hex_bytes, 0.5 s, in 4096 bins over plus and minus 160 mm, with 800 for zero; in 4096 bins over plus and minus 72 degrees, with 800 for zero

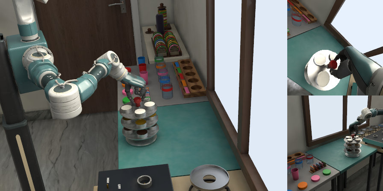R -91 744 1424, 0 100 0, 97 0 23, 17, tips 14 24 124, 15 67 125, 7 45 63, -10 42 56, -22 42 51. Base. Camera 1745, -4 46 89, 100 9 0

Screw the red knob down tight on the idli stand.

7FE7FB7F57F87FBC45CD47EC75C8287E88A5827800800800800800800800800800800800800
